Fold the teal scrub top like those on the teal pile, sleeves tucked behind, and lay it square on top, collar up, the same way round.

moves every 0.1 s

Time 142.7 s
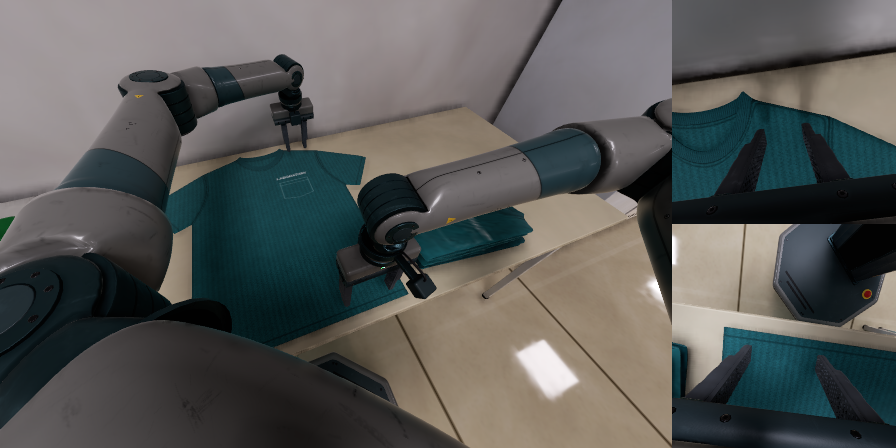C553 R521622297500600499407500464091e603540307 L465629441494599516593500536051e419552361 E525552

R500526498 L500511500
R501527498501500500486 L500512500
R501525499500500500500 L500510500
R501522499500500500495 L500509500
R500517499 L500507499
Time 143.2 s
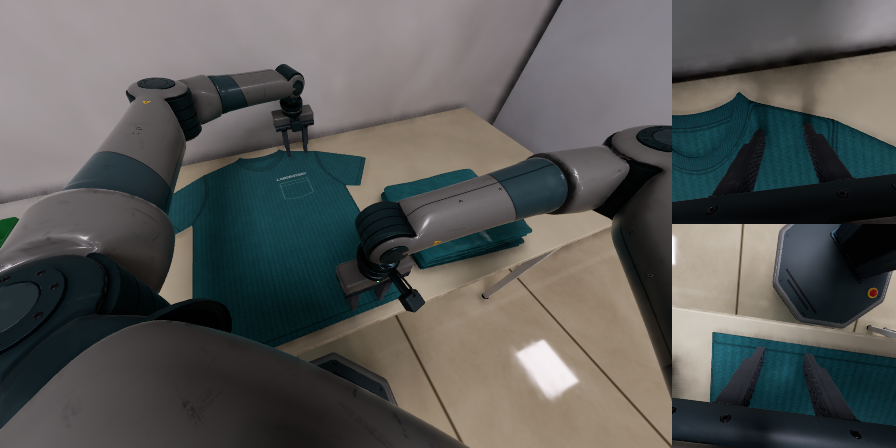C553 R521634297500600500407500464055e602549308 L465635441494599516593500536054e420555361 E525552

R500512499 L500505499
R500507499 L500502499
R501504499 L501501499
R501503499 L501501498
R501502499 L501501498
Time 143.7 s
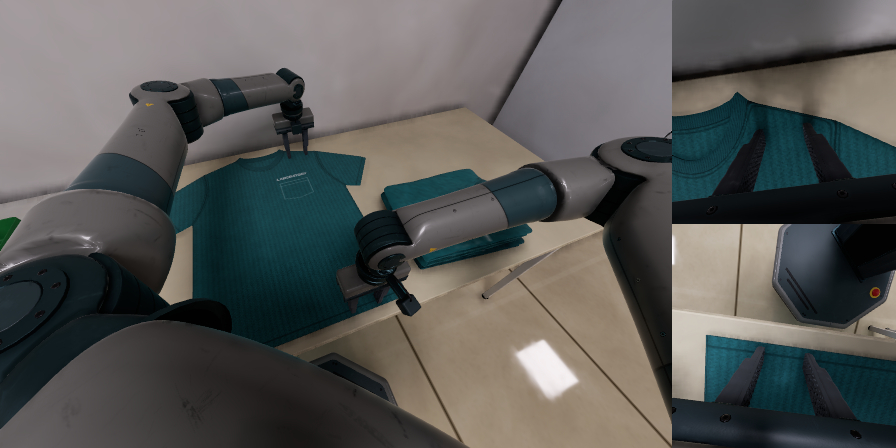C553 R521638297500600500407500464055e602552308 L465637441494599516593500536054e421556361 E525552

R500502499 L500501498
R500502499 L500501499
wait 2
L500501499
R500501499
L500502499
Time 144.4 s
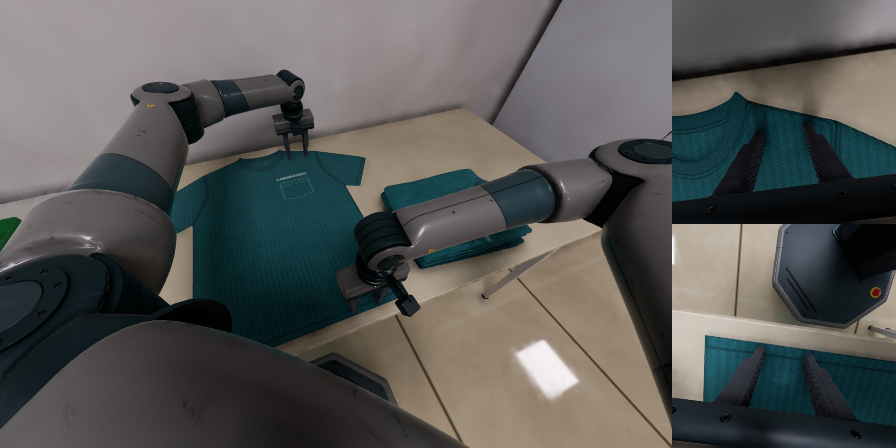C553 R521638298500600500407500464055e602553308 L465638442494599516593500536054e421557362 E525552

hold
R500501499500500500497
R500501499500500500496
hold
R501501499500500500503
hold
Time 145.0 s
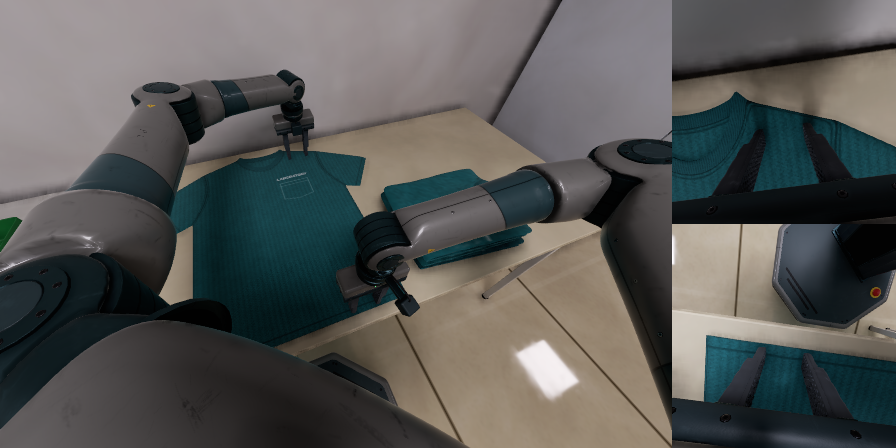C553 R521638298500600500407500464054e602553309 L465638442494599516593500536054e421557362 E525552

hold
R501501499500500500494 L500501499501500500493
hold
R501501499500500500494
L501502499500500500500
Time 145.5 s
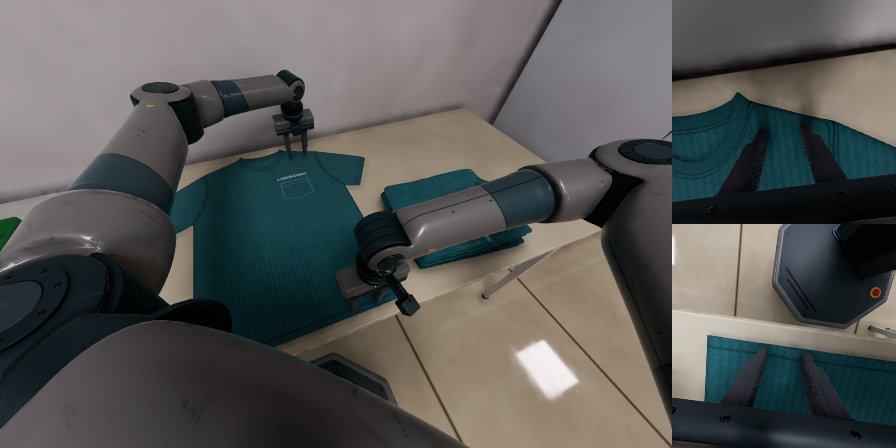C553 R521638298500600500407500464049e602553308 L465638442494598516593500536047e421557362 E525552

R500501499500500500494 L500502499500500500495
hold
hold
hold
R501501499500500500494 L501501498500500500493
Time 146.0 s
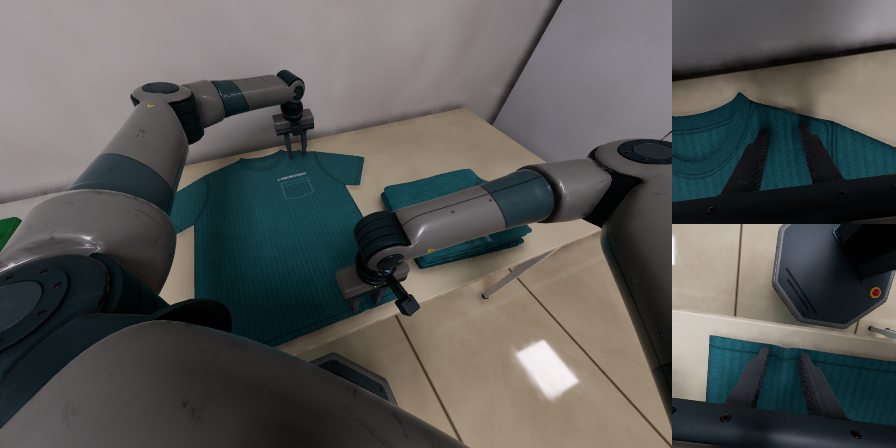C553 R521638298500600500407500464037e602553309 L465638442494598516593500536037e421557362 E525552

hold
R501501499501500500494 L501501499500500500495
hold
hold
R501501499500500500500
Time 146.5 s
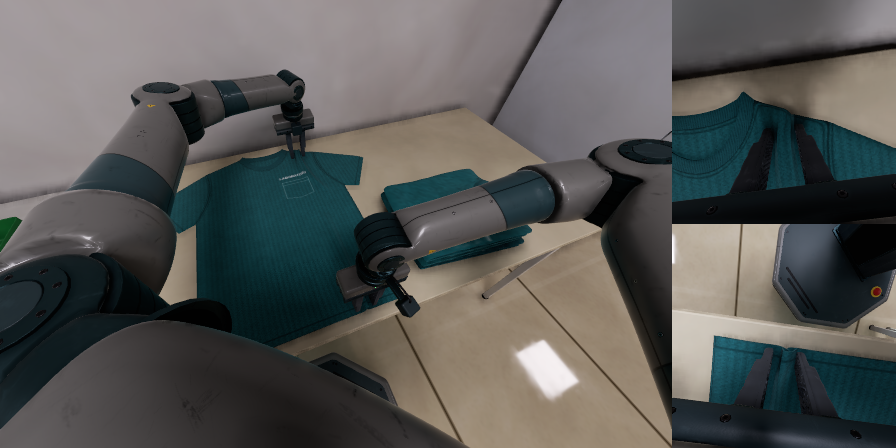C553 R521638298500600501407500464032e602553308 L465638442494599516593500536032e421557362 E525552

R501501499500500500494 L500501499500500500493
hold
R500501499500500500495 L500501499500500500496
hold
R500501499500500500493 L500501499501500500492
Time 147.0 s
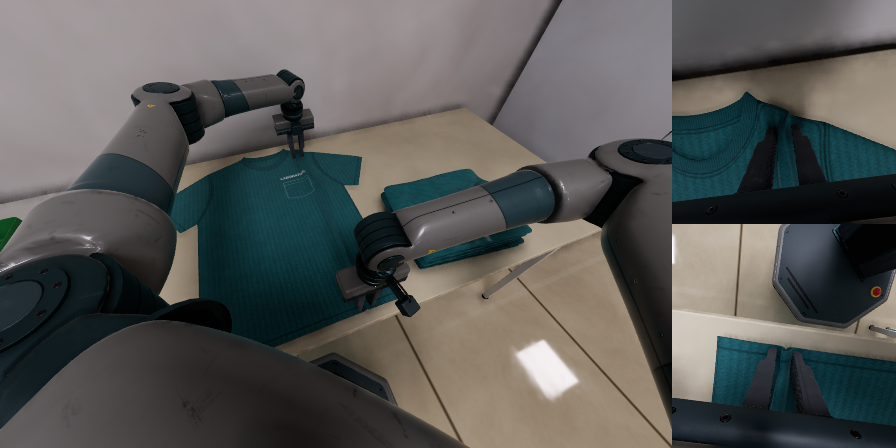C553 R521638298500600500407500464016e602553308 L465638442494599516593500536015e421557362 E525552

hold
hold
hold
R501501499500500500494 L500501499500500500495
hold
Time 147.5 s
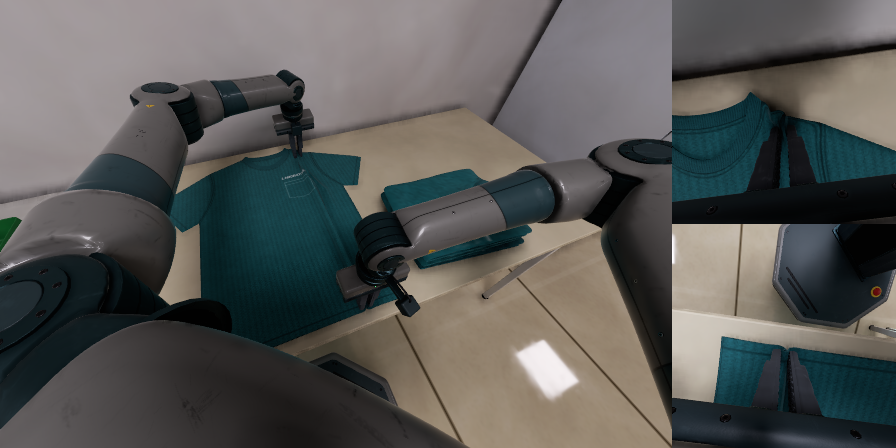C553 R521638298500600500407500464011e602553308 L465638442494598516593499536010e421557362 E525552

R501502499500500500497 L500501498500500500497
hold
hold
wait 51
R500498498 L500499499
R500494498 L500495499
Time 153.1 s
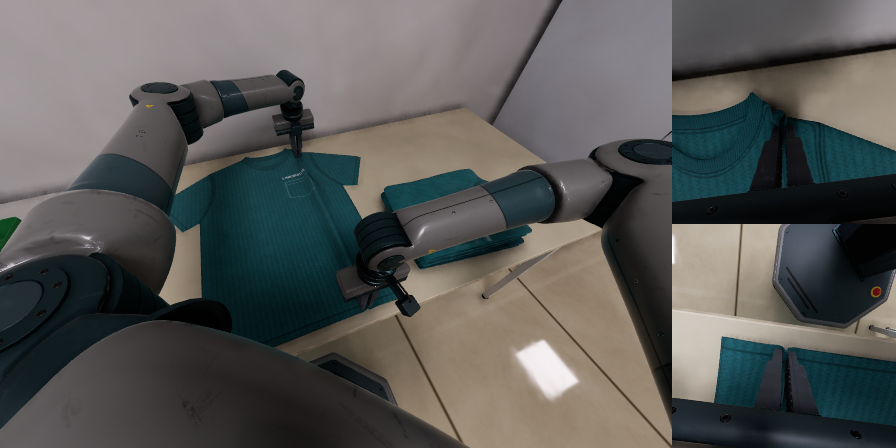C553 R521638298500600500407500464007e602553308 L465638442494598516593499536006e420557361 E525552

R500489498 L500490498
R500484498500500499495 L499483498501500500500
R500478498 L499477498501500499500
R499473498500500498500 L498472498502500499500
R499468498500500498500 L498468498502500498500
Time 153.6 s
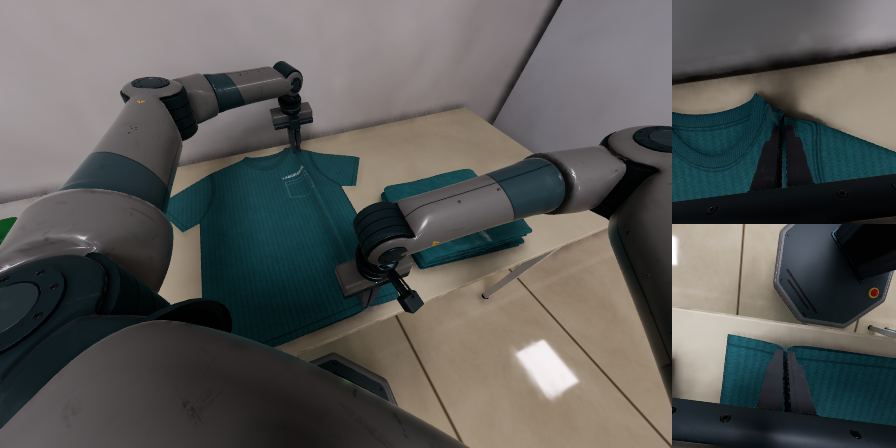C553 R521633297501600500407501464004e602547308 L464633441495598517593499536006e418554361 E525552

R499465498500500497500 L498463498
R500461498500499497500e496482500 L497459497502499498500e492482498
R500457497500499497500e495464498 L497456496502499498500e491480498
R501454497500499497500 L496453496502499498500
R501451498500499497500 L496450496502499498500
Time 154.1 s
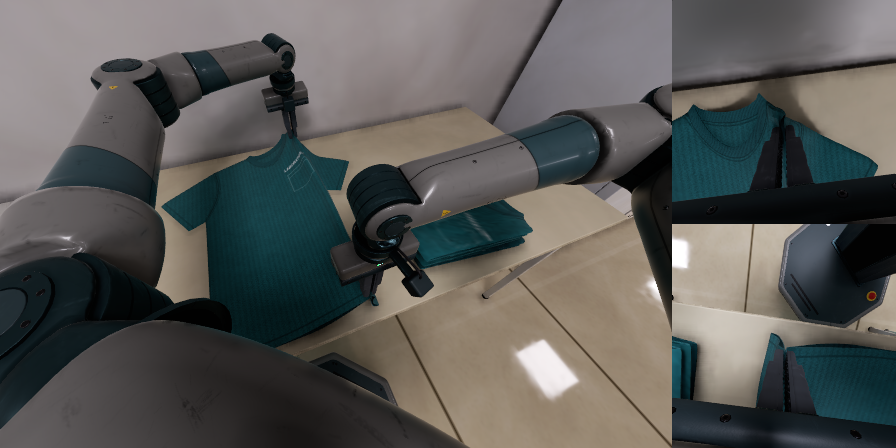C553 R520615297505600501407505464004e599534308 L463615440498598520593495537006e413546359 E525552

R500450498500499497500 L494448496502499498500
R501448498500499496500 L494447496503498498500
R502446498500499496500 L494445496503498498500
R503445498500498496500 L493444496503498498500e494478495
R503445499500498497500 L492444495503498498500e495476495
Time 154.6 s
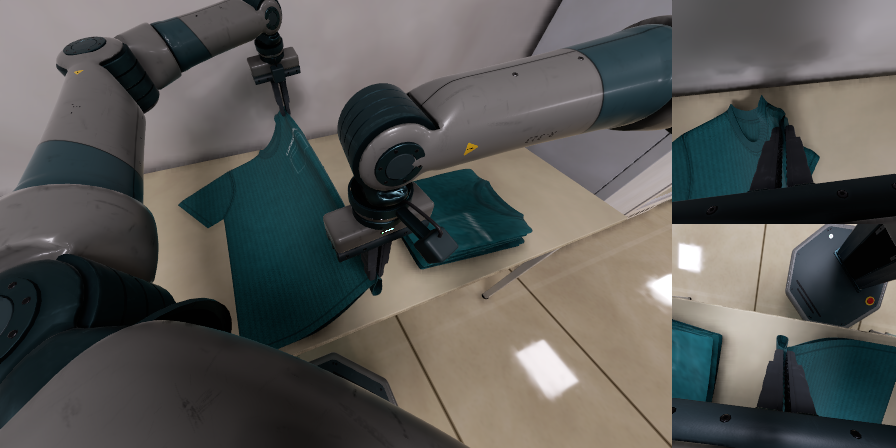C553 R521593297510599501408510462004e597517305 L460593439500597524592490539006e408538356 E525552

R504445499500498496500 L492443495503498498500
R504445499500498496500 L492444494503497498500
R504446499500497496500 L491445494502497498500
R505447500500497496500 L491446494502497498500
R505449500500497497500 L491448494503497498500
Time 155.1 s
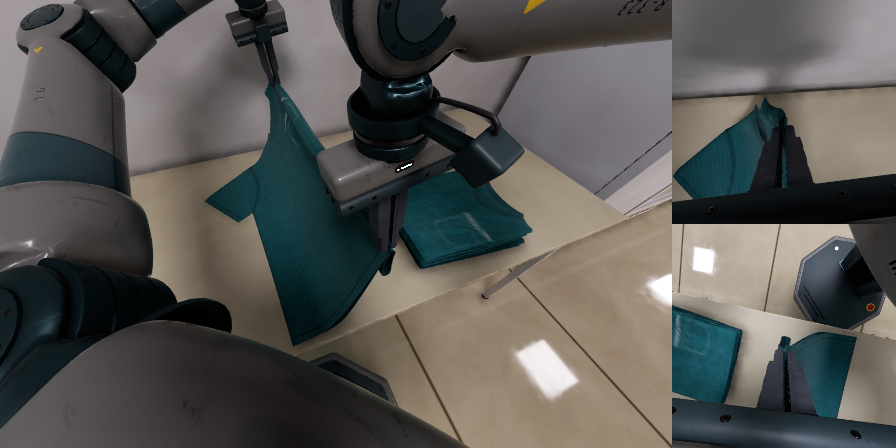C553 R522570297515599502410514459004e597502299 L457570438502596528590486542006e406529354 E525552

R506451500500497497500e498468482 L491450494503497498500
R506454500500497497500e498461476 L491452494503497498500
R506457500500498497500e497462476 L491455494502497498500
R505460500501498497500e496464475 L492459494502497499500
R505464500501498497500e496468476 L493463495502497499500
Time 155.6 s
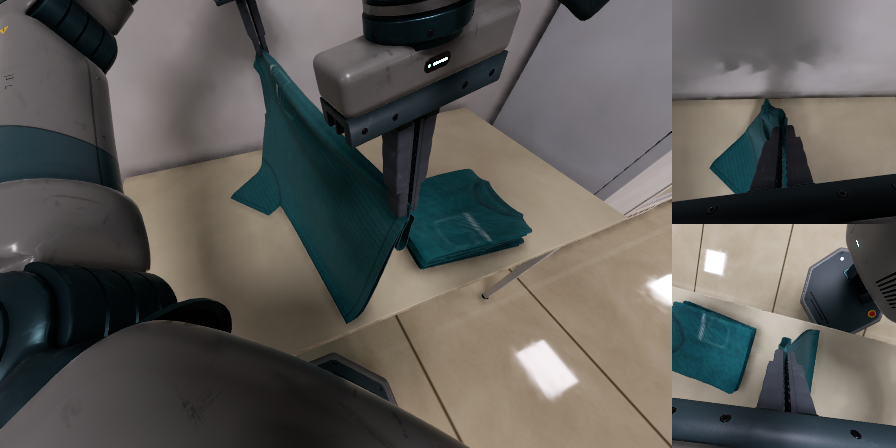C553 R524551298519598503412518455004e596487289 L453551436504595531587481545006e405521351 E525552

R505468500501498497500e496473478 L494467495502497499500
R504472500500498498500e496476480 L495472495
R503477500e497478480 L495477496502498499500
R503483500500499499500e497483485 L497483497
R502489499501499499500 L498488497
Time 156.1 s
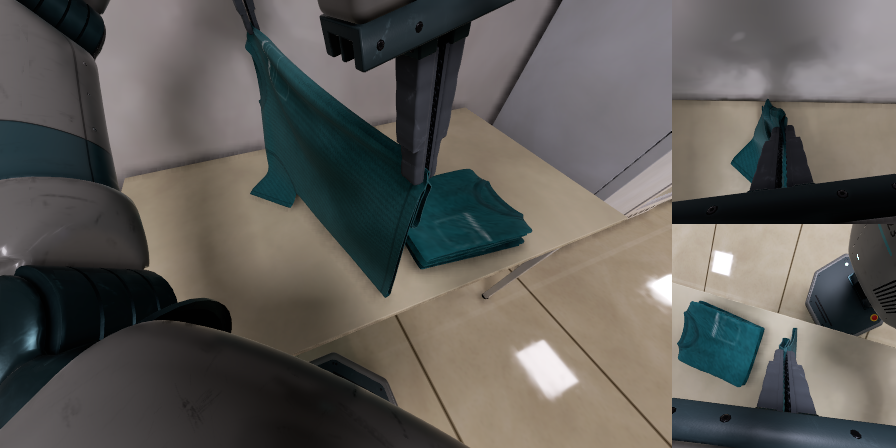C553 R526540299521598503414520453004e595476280 L450540434505594533586479547006e405517350 E525552

R501494499
L500496498
hold
hold
hold
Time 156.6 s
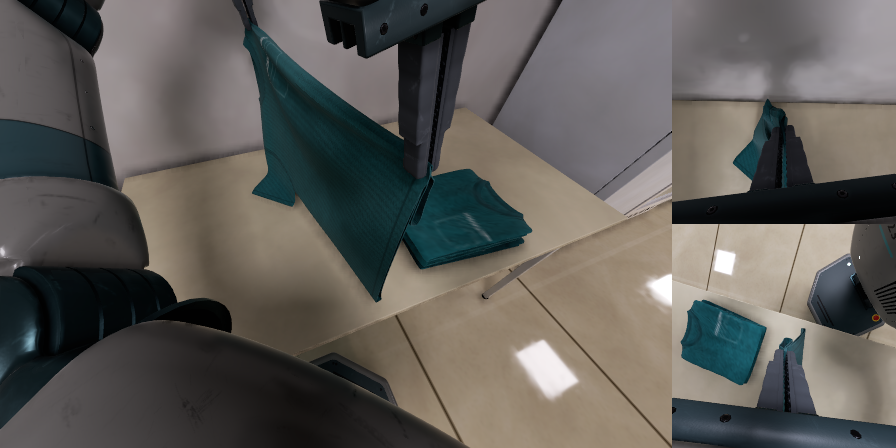C553 R526538299522598504414521453004e594475279 L450538434505594534586479547006e405516350 E525552

hold
hold
R501499498 L502498498
hold
hold
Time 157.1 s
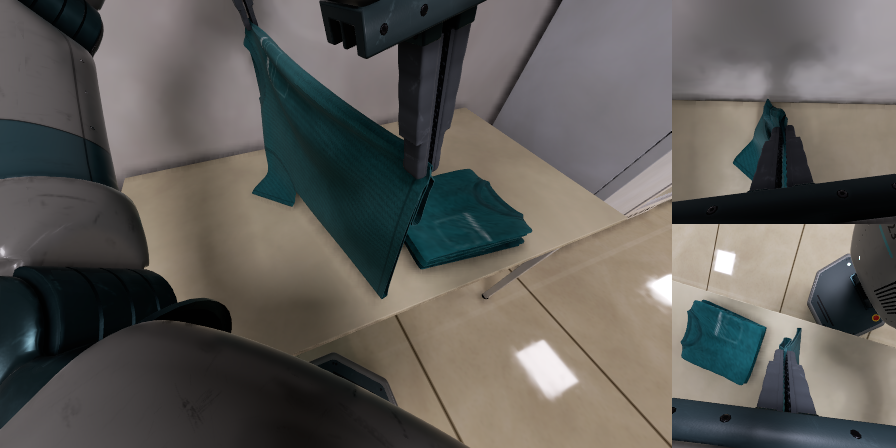C553 R526538299522598504415521453004e594475279 L450538434505594534586479547006e406516350 E525552

hold
hold
hold
hold
hold
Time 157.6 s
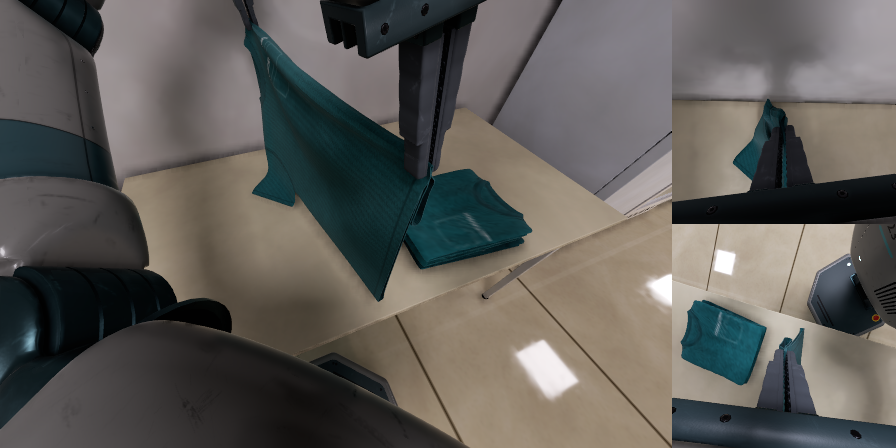C553 R526538299522598504414521453004e594475279 L450538434505594534586479547006e406516350 E525552

hold
hold
hold
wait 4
R500498498 L500497498
R500494498e500497502 L500493498e502493500
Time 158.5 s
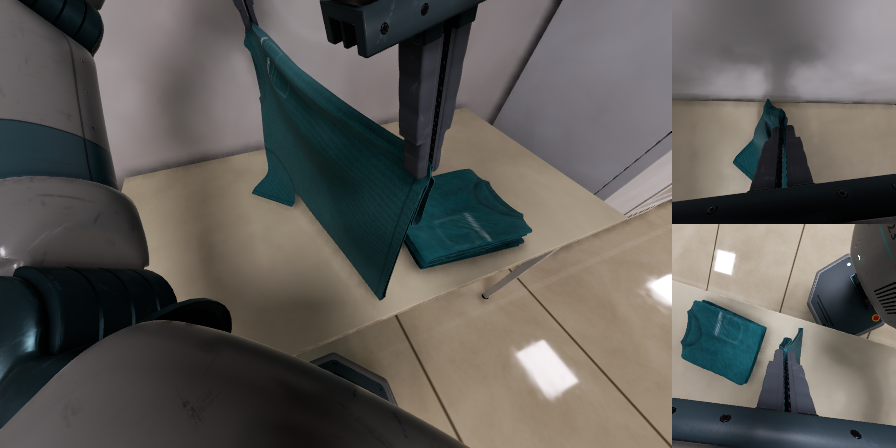C553 R526538299522598504414521453004e594475279 L450538434505594534586479547006e406516350 E525552

R501487498e500490502 L500487498e502486500
R501480498e500482502 L501478498e502479501
R501473498e500476501 L501471498e503474501
R501468498e499473500 L501466498e505471502
R501467498e499473500 L500467499e505471502
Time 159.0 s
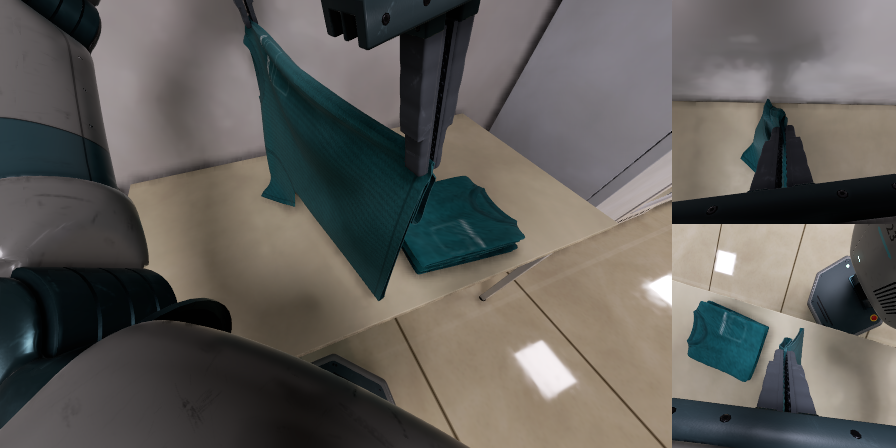C553 R526537299522598504414521453004e594474278 L450537434505594534586479547006e406515349 E525552

R501469498e500474501 L500469499e504472502
R500472498e500475502 L500471499e503473501
R500473498e500475502 L500472498e502474501
R500473498e500475502 L501472498e502474501
R501473498e500475502 L501472498e502474501
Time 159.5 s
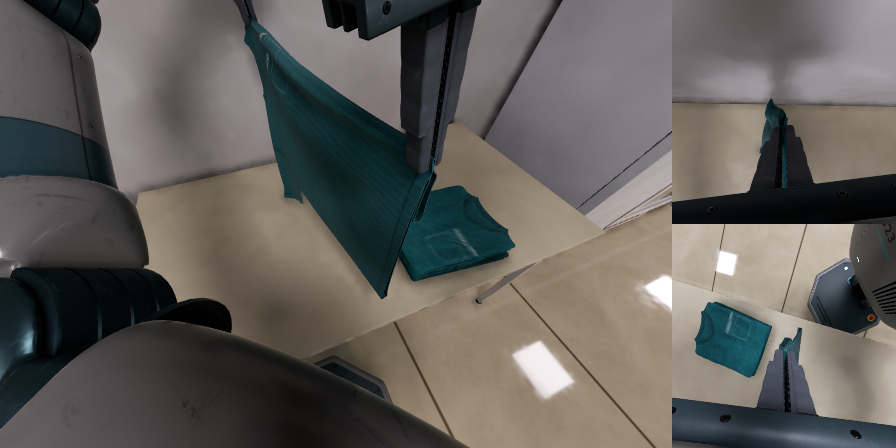C553 R526536299522598504414521453004e594475278 L450536434505594534586479547006e406515349 E525552

R501474498e500475502 L501473498e502474502
R501474498e500475502 L500473498e502474502
R501473498e500475502 L500472498e502474502
R501472498e500475502 L500472498e503474502
R500473498e500476502 L501473498e502475502
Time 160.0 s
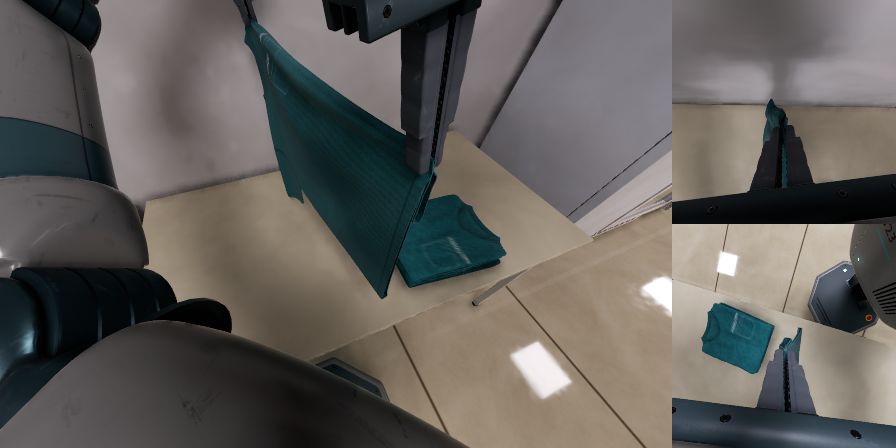C553 R526537299522598504414521453004e594475278 L450536434505594534586479547006e406516349 E525552

R500478498e500477503 L501477498e501477501
R501485498e500483504 L501484498e500483501
R501493498
hold
hold
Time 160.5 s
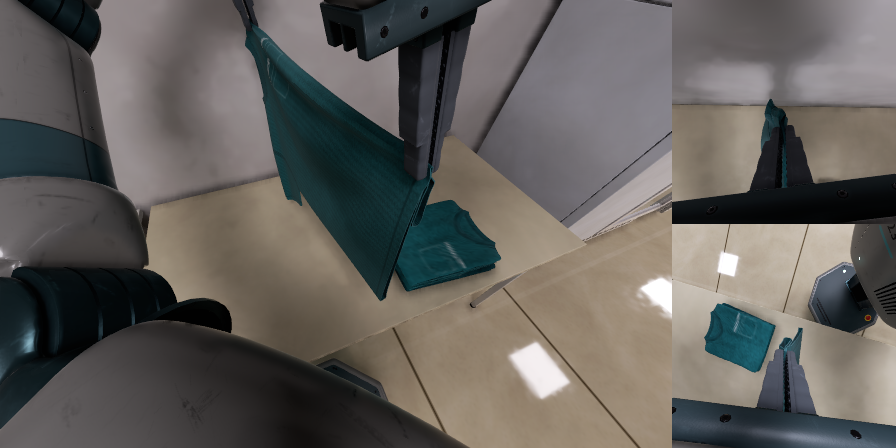C553 R526539299522597504415521453004e594475279 L450538434505594534586479547006e405515349 E525552

hold
hold
hold
B500500503
B500499511
B500497523
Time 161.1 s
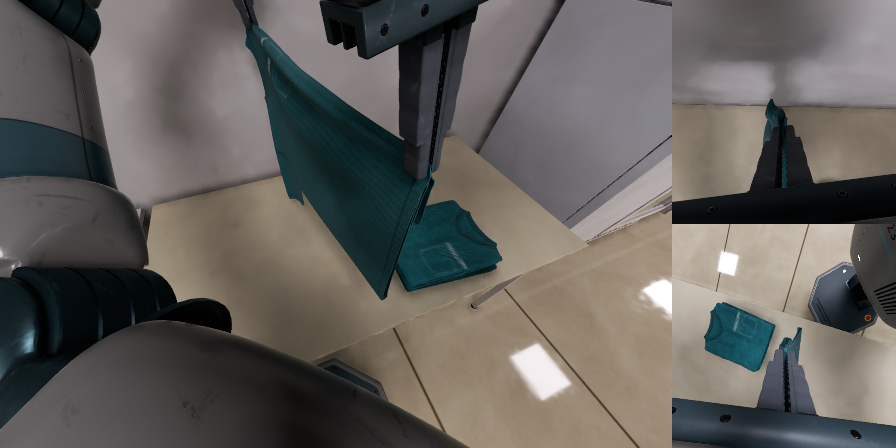C553 R526538298522598504414521453004e594475279 L450538434504594534586479547006e405515349 E525552

B500496534
B500495545
B500494555
B500492564
B500492570
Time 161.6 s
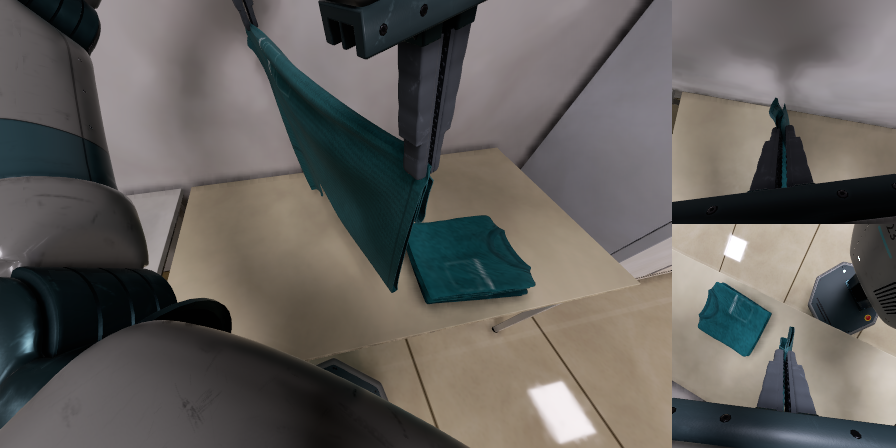C553 R526538298522597504414521453004e594475278 L450538434505594534586479547006e405515349 E525552

B500491576
B500491579
B500490582
B500491581
B500491580
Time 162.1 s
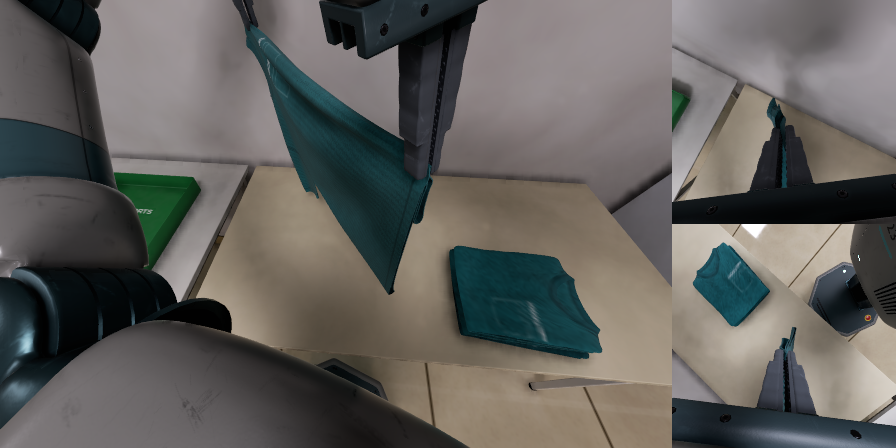C553 R526538298522597504415521453004e594475278 L450538434505594534586479547006e405515349 E525552

B500491576
B500492571
B500493564
B500494555
B500494546
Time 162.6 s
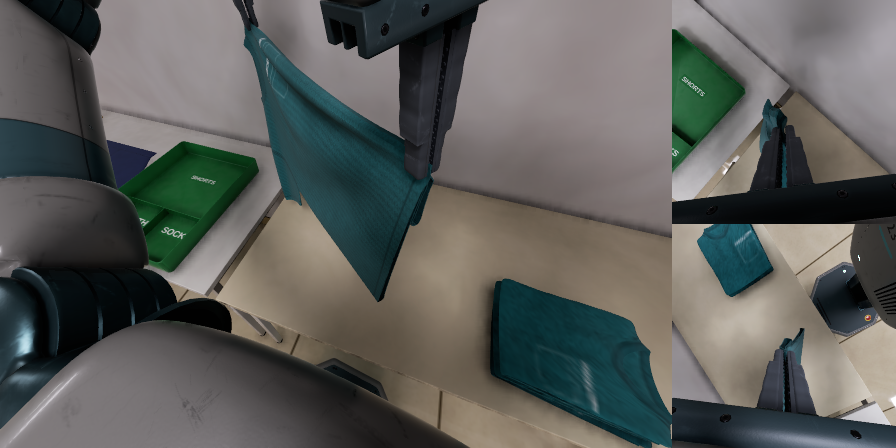C553 R526538298522597504415521453004e595475279 L450538434505594534586479547006e405515349 E525552

B500496535
B500497524
B500499512
hold
hold
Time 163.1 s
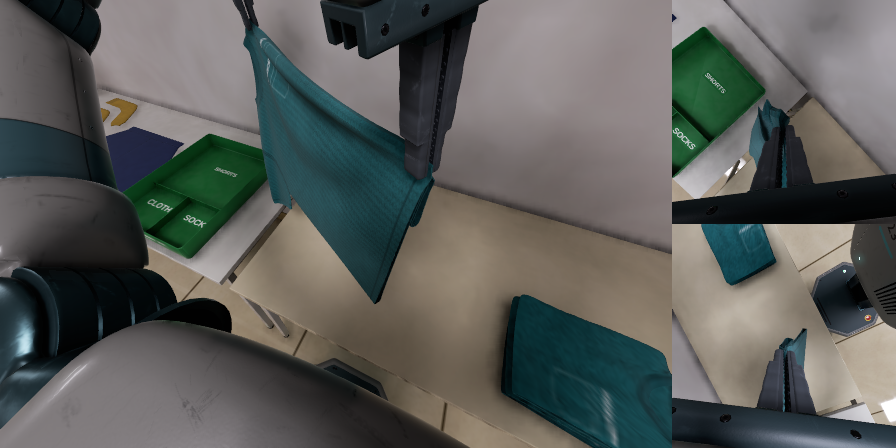C553 R526538299522597504415521453004e595475279 L450538434505594534586479547006e405515349 E525552

hold
hold
hold
hold
hold
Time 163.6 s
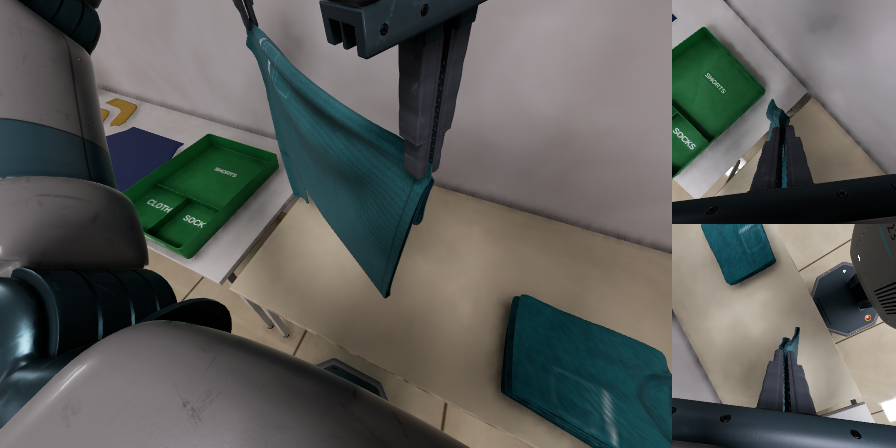C553 R526538298522597504414521453004e594475279 L450538434505594534586479547006e405515349 E525552

hold
hold
hold
hold
hold
